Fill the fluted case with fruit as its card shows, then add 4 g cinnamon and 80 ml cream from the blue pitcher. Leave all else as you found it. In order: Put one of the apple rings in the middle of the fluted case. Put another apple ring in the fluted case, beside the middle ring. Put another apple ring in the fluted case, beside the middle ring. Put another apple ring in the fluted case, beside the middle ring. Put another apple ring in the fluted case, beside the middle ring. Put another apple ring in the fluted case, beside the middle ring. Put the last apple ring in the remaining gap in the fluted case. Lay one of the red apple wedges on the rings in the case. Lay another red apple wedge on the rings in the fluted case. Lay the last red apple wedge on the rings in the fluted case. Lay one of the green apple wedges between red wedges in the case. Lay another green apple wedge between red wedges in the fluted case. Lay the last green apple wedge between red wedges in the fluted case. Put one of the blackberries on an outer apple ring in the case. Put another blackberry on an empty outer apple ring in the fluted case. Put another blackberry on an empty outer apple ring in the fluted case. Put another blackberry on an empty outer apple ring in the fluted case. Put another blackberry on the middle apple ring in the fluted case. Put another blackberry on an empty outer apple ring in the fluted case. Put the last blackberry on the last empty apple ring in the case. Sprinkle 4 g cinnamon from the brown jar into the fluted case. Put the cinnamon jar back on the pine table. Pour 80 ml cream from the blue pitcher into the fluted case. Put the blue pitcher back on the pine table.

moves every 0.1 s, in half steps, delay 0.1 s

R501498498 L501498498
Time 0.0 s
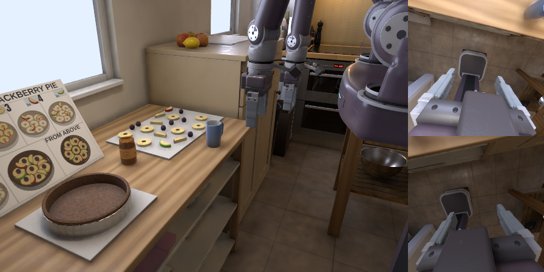C525 R582588509500600500542500591094e589462500 L538576440500600500543500590094e555456413

B500499502
B501498507
B502496515
B503493523
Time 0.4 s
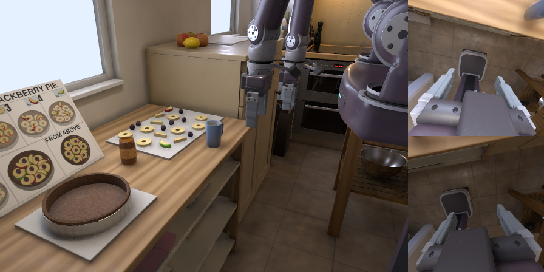C525 R580588509500600500540500592094e587462500 L537576440500600500541500591094e555456413

B503491531
B504489538
B506487545
B507485551
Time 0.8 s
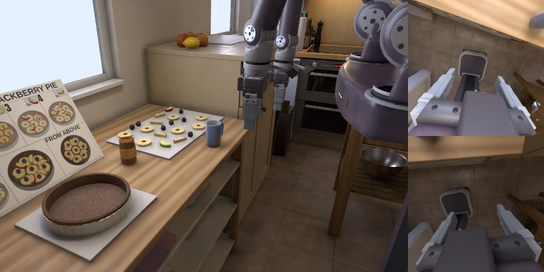C525 R569588509500600500530500595094e577462501 L534576436500600500530500595094e554456411

B507483557
B508482563
B509481568
B510479572
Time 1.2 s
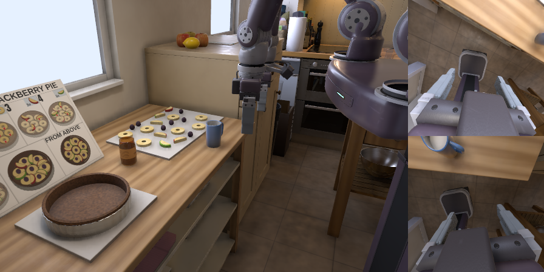C525 R550588507500600500512500599094e560462500 L529576428501600500512500599094e554456407

B510477577
B510477580
B511477582
B511476583
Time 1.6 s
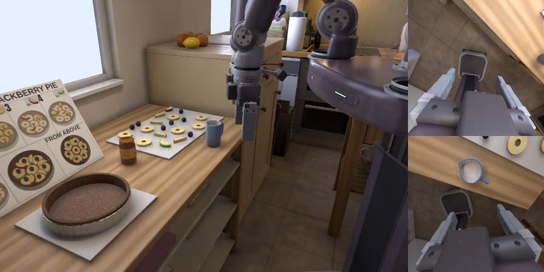C525 R528588500500600500489500599094e538462495 L525576418501600500489500599094e554456403

B511475585
B511476585
B512476585
B512476583
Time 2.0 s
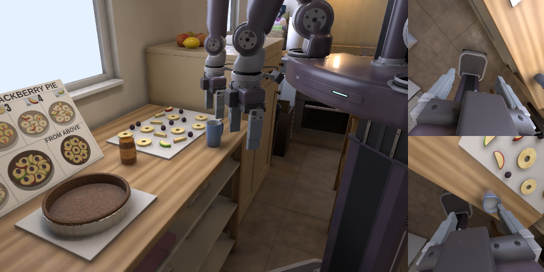C525 R506588486500600500464500593094e517462484 L524576406501600500464500593094e556456399

B511476582
B510477580
B510479576
L506498499 B510480572
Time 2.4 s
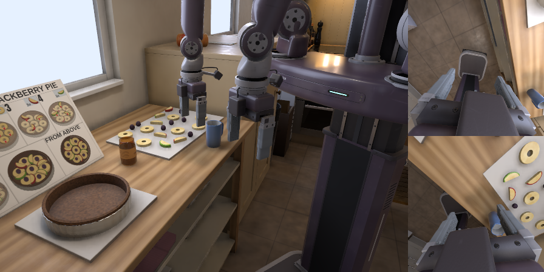C525 R489588468500600500443500582094e501462469 L526576395501600500443500582094e559456396

B509480568
B508481562
B507483557
B506486551
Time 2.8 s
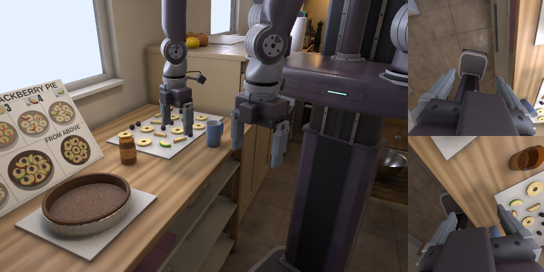C525 R480588453500600500430500571094e492462458 L529576387501600500430500572094e560456394

B505487545
B505489537
B504491530
B503494523
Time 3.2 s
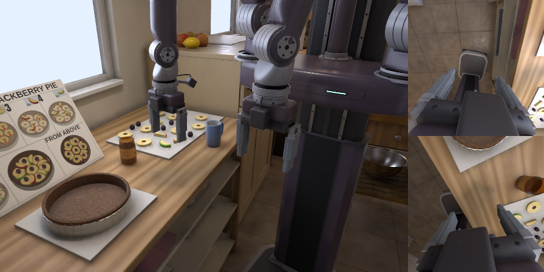C525 R475588441500600500421500562094e486462447 L532576382501600500422500562094e562456393

B502496516
B501498507
hold
hold
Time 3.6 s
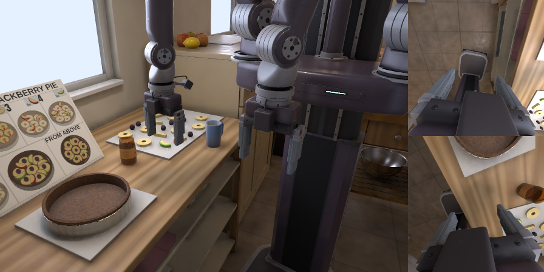C525 R474588437500600500419500559094e485462442 L533576380501600500419500559094e563456392

R492498519500500500478
R479498539
R464498560500502500500
R453498577
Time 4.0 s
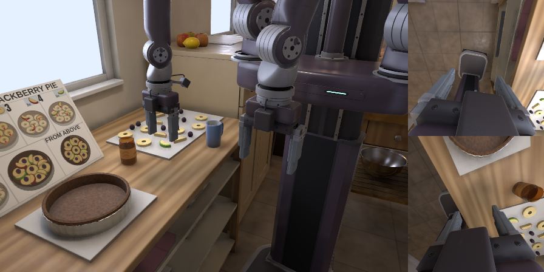C525 R470588445501600500419501559072e482462449 L533576380501600500419500559094e563456392

R448498588
R448498593502502501500
R445498596
R445496596
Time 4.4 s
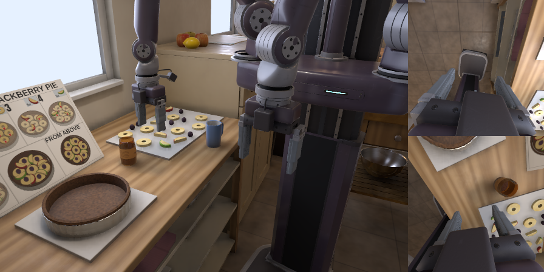C525 R458589463501600499420501560072e477464464 L533576380501600500419500559094e563456392

R444496597502502501500
R445496596
R445496596503502502500
R445498596
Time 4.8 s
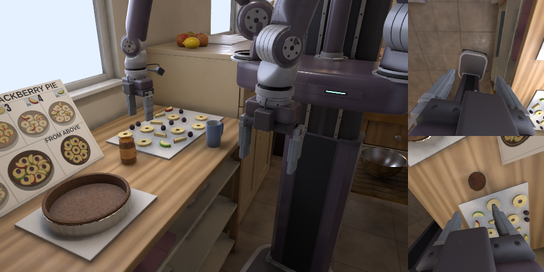C525 R448588480501600499421501561072e475466475 L533576380501600500419500559094e563456392

R445500596502502501500
R445502596502502501500
R447512594
R450524589503502502500
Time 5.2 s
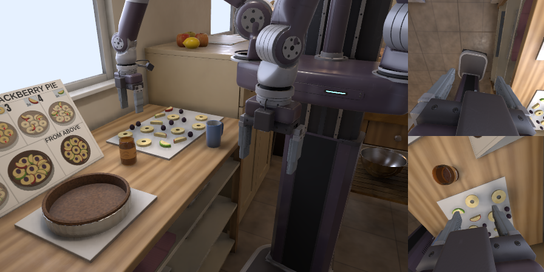C525 R434590503501600499421501562072e471475490 L533576380500600500419500559094e563456392

R455544578
R462560564
R477566542502502501500
R487562523
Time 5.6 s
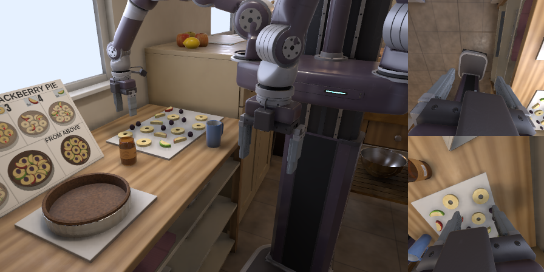C525 R426602516501600499422501563072e467491498 L533576381500600500419500559094e563456392

R493546510
R499530504
R502516501
hold
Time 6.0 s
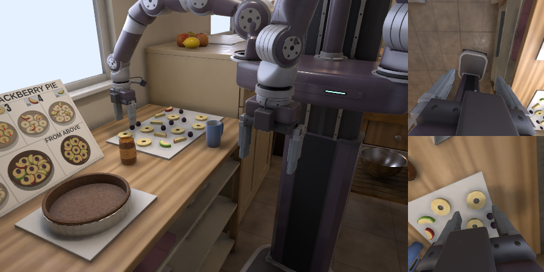C525 R425610518501600499422501563072e466499499 L533576380501600500419500559094e563456392

hold
hold
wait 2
R504496498
hold
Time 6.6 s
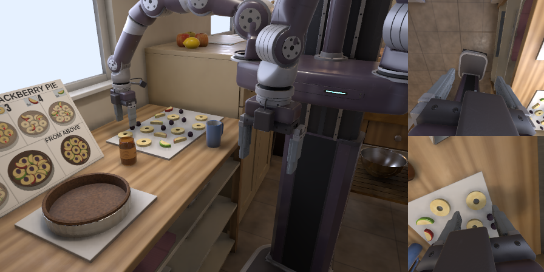C525 R425610517500600500422500563072e466499499 L533576380501600500419500559094e563456392

hold
hold
R499510497
R496524495500498500500
R496538492
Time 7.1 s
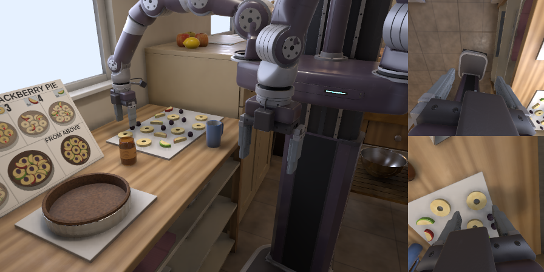C525 R425611517500600500422500563072e465501499 L533576380501600500419500559094e563456392

R494542494502498501500
R498536496
R501526498
R503516499
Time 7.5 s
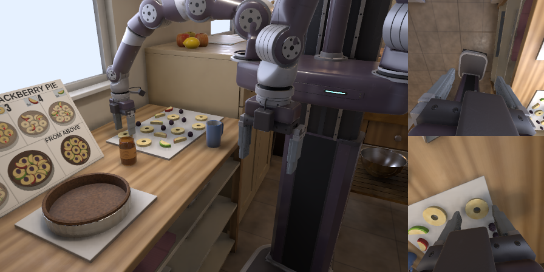C525 R423619516501600500421500562072e465508498 L533576380501600500419500559094e563456392

R503510499
hold
hold
R502498501499500502480
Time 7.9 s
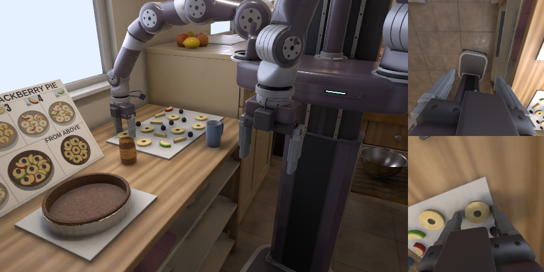C525 R423622516500600500421500562072e464511498 L533576380501600500419500559094e563456392

hold
hold
R503498499500500500495
R503494499
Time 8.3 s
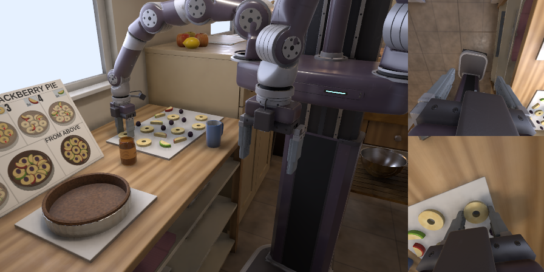C525 R423622516500600500421500562055e465511498 L533576380501600500419500559094e563456392

R503478499
R503456499500500500507
R503430495
R503412488
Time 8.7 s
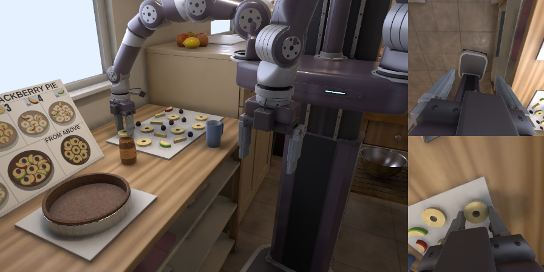C525 R423616516500600500421500562054e465502498 L533576380501600500419500559094e563456392

R503406471
R505414450498502499500
R505436424
R506458405499502497500
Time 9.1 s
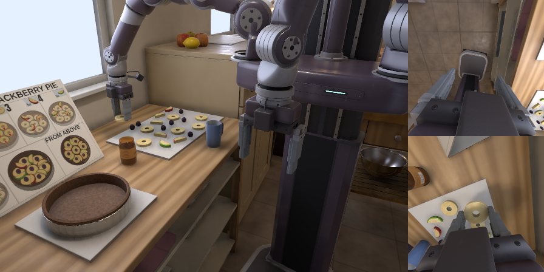C525 R424598508499600500422499563054e467485491 L533576380501600500419500559094e563456392

R505480395
R506492391498502499500
R506498391497504501500
R506498391
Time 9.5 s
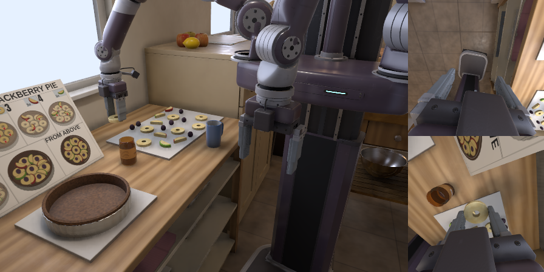C525 R424594486500600501423500564054e466480477 L533576380501600500419500559094e563456392

R507498392
R507498392500502500500
R506498391
R506498391497502501500
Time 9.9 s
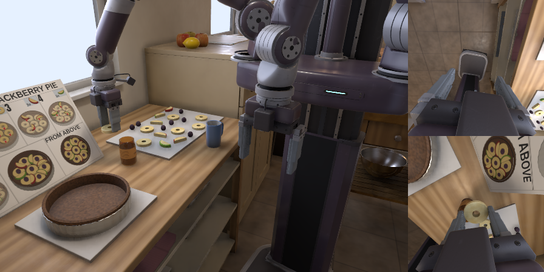C525 R425594463500600501424499565054e466480463 L533576380501600500419500559094e563456392

R507498392497502501500
R507498392
R506498391497502501500
R506502391497504501500
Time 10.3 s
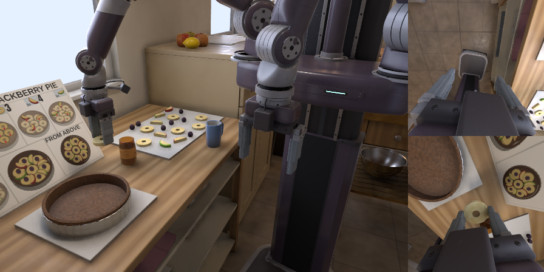C525 R426594441500600501425500566054e467481449 L533576380501600500419500559094e563456392

R507510392
R508520395500502500500
R506530401499502502500
R505538410
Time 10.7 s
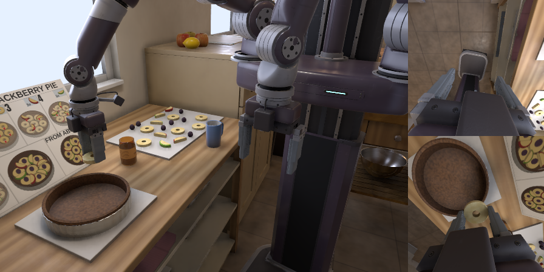C525 R427598419501600501426500568054e469488435 L533576380501600500419500559094e563456392

R506542427497502501500
R506540441
R505530460499502502500
R502520475499502502500
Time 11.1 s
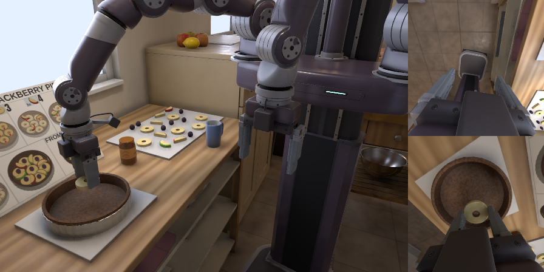C525 R428606404501600501427500569054e470499428 L533576380501600500419500559094e563456392

R502510487
hold
R503498499
hold
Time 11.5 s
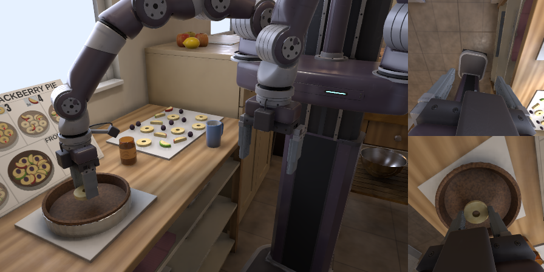C525 R428609402500600500428500569054e470501427 L533576380501600500419500559094e563456392

hold
R503520507
R502540511
R502540508
R503528502
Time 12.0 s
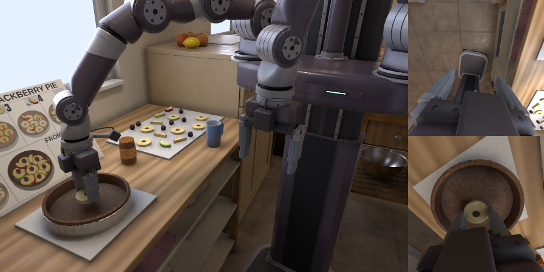C525 R428614403501600500428500569054e469507427 L533576380501600500419500559094e563456392

R504516501
R503508499499500502514
R502502501500500500510
hold
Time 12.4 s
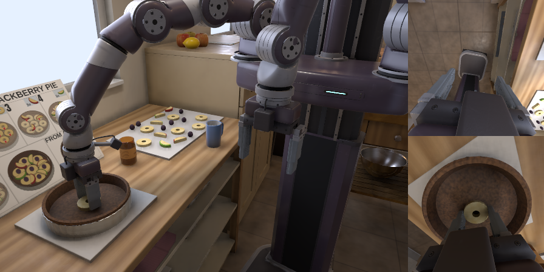C525 R428618403500600500428500569068e469510427 L533576380501600500419500559094e563456392

hold
R504494501
R503476502
R506454506
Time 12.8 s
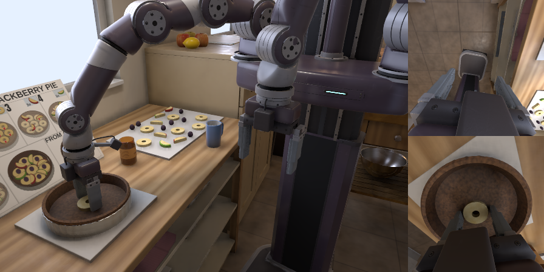C525 R428617403500600500428500569064e469508428 L533576380501600500419500559094e563456392

R507432522
R513420542
R520432571
R524452593500498500508
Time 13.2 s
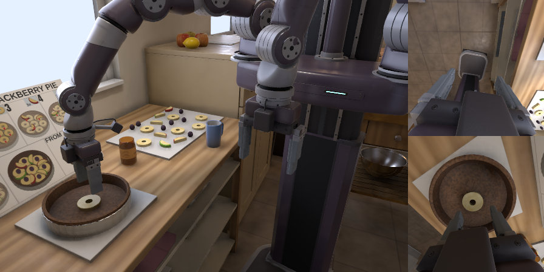C525 R429604409499600500428500569064e470491433 L533576380501600500419500559094e563456392

R527474607
R529490611
R529498611
R528498613501498498500
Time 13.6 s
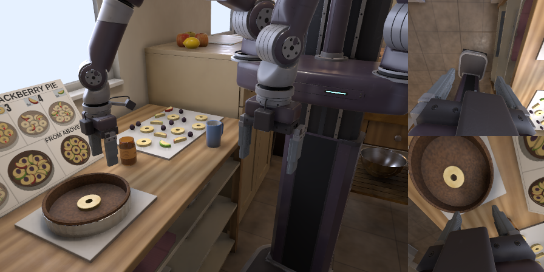C525 R434599429499600499427500569072e469482442 L533576380501600500419500559094e563456392

R530498614e488478569 Le502500501
R531498612
R530500614
R530500614503498499500
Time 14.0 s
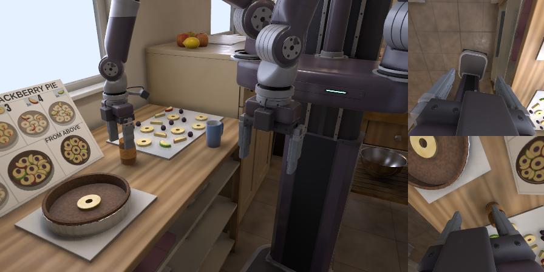C525 R440599455500600499427500568072e468477461 L533576380501600500419500559094e563456392

R530498614
R530498614
R530498614
R530498614501498498500
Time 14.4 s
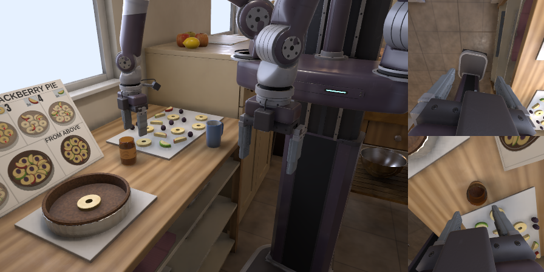C525 R445599476500600499426500567072e469476474 L533576380501600500419500559094e563456392

R530498614
R530500614
R531500615
R531498615502498501500
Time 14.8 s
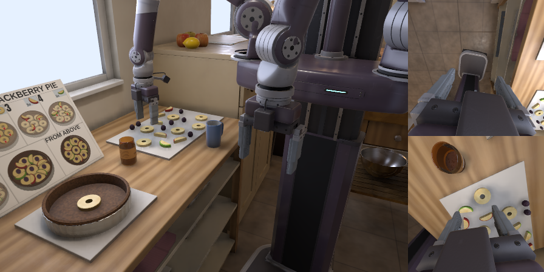C525 R451599502500600499425501567072e475476496 L533576380501600500419500559094e563456392

R530498614
R531498612
R531498612503500499500
R530502614
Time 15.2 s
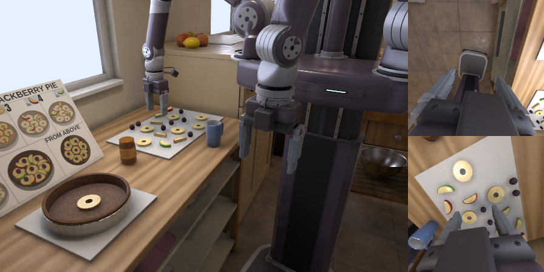C525 R457599526499600499425500566072e482479511 L533576381501600500419500559094e563456392

R528510613503498499500
R530522609
R527536603
R525546592
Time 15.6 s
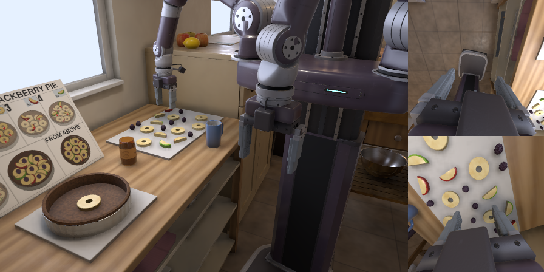C525 R463603549500600499424501565072e488488524 L533576381500600500419500559094e563456392

R521548577503498499500
R517544557
R513534538
R508522524
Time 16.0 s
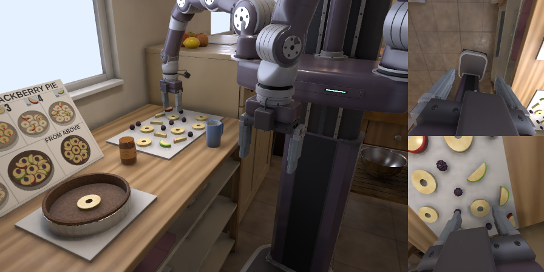C525 R466613564500600499423501564072e492500530 L533575381500600500419500559094e564456392

R504512512
R502504504
R502500501
hold
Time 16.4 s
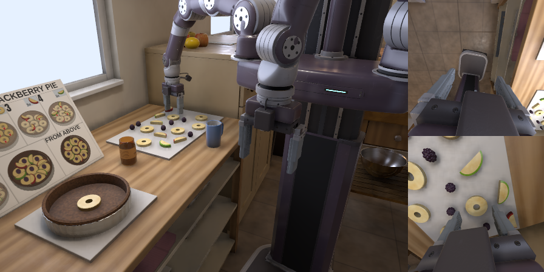C525 R467615566500600500423500564072e492503531 L533575381501600500419500559094e563456392

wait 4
R499498497
hold
hold
hold
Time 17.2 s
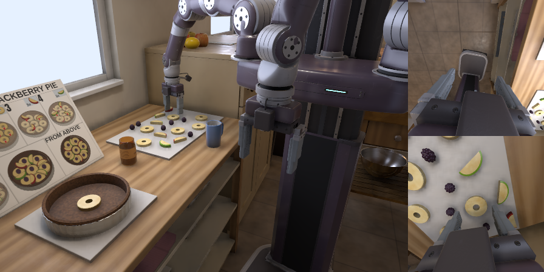C525 R467615566500600500423500564072e492503531 L533575381501600500419500559094e563456392

R499510497
R501522496
R501528496
R501524498
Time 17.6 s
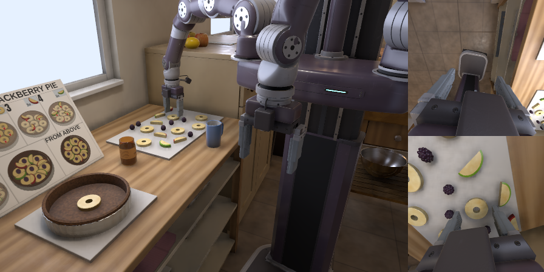C525 R467619566500600500423500564072e492505531 L533575381501600500419500559094e563456392

R500516500
R501510498
hold
hold
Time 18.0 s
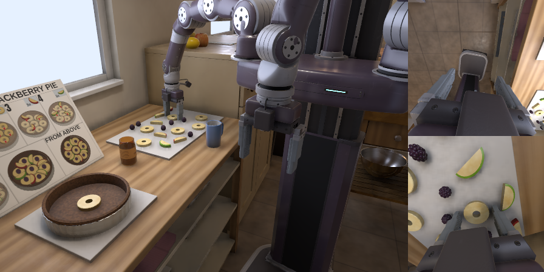C525 R466623566500600500423500564072e492510531 L533575381501600500419500559094e563456392

R501498498500500500480
hold
hold
hold
R501494498500500500494
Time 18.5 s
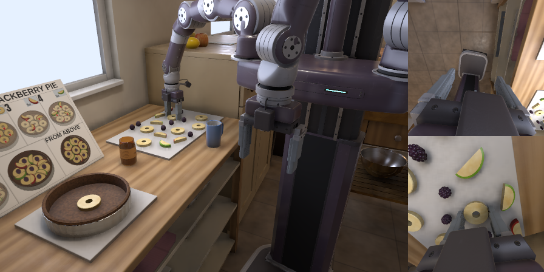C525 R466623566500600500423500564056e492510531 L533575381501600500419500559094e563456392

R501478498
R502456497
R502430494500498500500
R501410488
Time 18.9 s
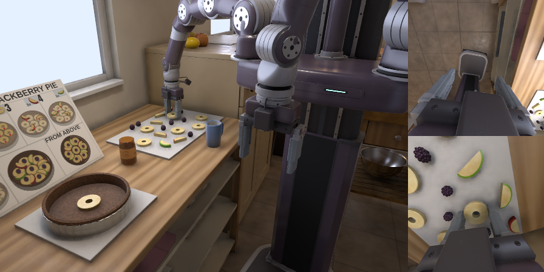C525 R467617565500600500423500564055e492501531 L533576381501600500419500559094e563456392

R495406468500496500500
R489412445
R483436421498496499500
R480460405498496499500
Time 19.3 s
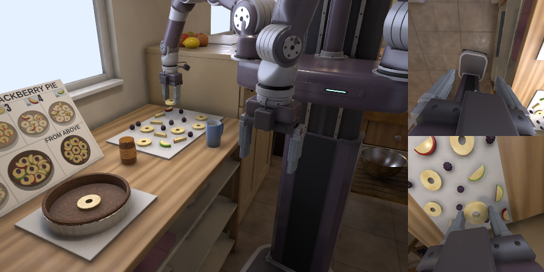C525 R465598557499600501422499562055e491483523 L533575381501600500419500559094e563456392

R478482393498496499500
R477494391497496501500
R479498392497494501500
R479498392
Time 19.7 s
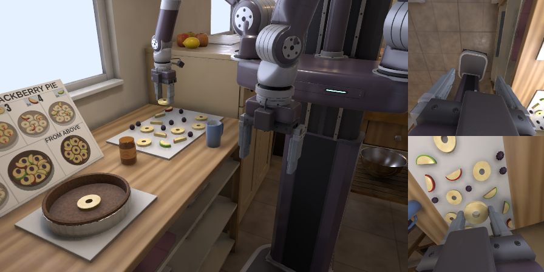C525 R461595538500600501420499560055e486476514 L533576381501600500419500559094e563456392

R477500391497496501500
R477500391497496501500
R478500389497496501500
R477498391497496501500
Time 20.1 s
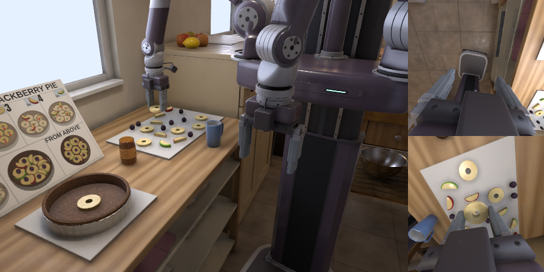C525 R455595513500600501418499557055e478473498 L533576380501600500419500559094e563456392

R478498389498496499500
R477498391500496500500
R479498392499496502500
R480498390497496501500
